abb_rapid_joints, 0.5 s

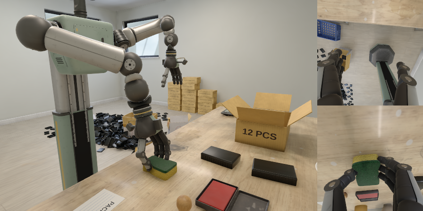R joints 84 29 -106 72 -58 -8 43, 680 -194 30, 26 4 -96, -1 100 4, 46, tips 0 -37 145, 23 26 147, 0 26 147, -23 26 147. L joints 129 55 -126 127 -75 15 -114, 428 287 218, 0 0 -100, 0 -100 0, 126, tips 0 76 145, 23 -74 147, 0 -74 147, -23 -74 147. Torso joints 830. Camera 1036 -655 340, -58 78 -22, 81 59 -1
T_ROB_R: MoveAbsJ [84.2,28.6,-105.7,71.5,-57.9,-8.1,42.9], vmax, fine, tool0;
T_ROB_R: g_MoveTo 45.5;
T_ROB_R: Set_thumb [0.0,-37.1,145.0];
T_ROB_R: Set_index [23.0,25.7,147.2];
T_ROB_R: Set_middle [0.0,26.1,146.9];
T_ROB_R: Set_ring [-23.0,25.5,146.8];
T_ROB_L: MoveAbsJ [129.2,55.4,-126.2,126.8,-75.1,15.3,-113.5], vmax, fine, tool0;
T_ROB_L: g_MoveTo 126.1;
T_ROB_L: Set_thumb [0.0,75.7,144.9];
T_ROB_L: Set_index [23.0,-74.1,146.5];
T_ROB_L: Set_middle [0.0,-74.1,146.5];
T_ROB_L: Set_ring [-23.0,-74.1,146.5];
Set_torso [829.7];

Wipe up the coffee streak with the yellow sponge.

T_ROB_R: MoveAbsJ [84.2,28.7,-105.7,71.7,-57.9,-8.3,43.0], vmax, fine, tool0;
T_ROB_R: g_MoveTo 62.0;
T_ROB_R: Set_thumb [0.0,-49.1,147.9];
T_ROB_R: Set_index [23.0,42.7,150.2];
T_ROB_R: Set_middle [0.0,43.1,149.9];
T_ROB_R: Set_ring [-23.0,43.5,149.8];
T_ROB_L: MoveAbsJ [129.2,55.4,-126.2,126.7,-75.1,15.3,-113.6], vmax, fine, tool0;
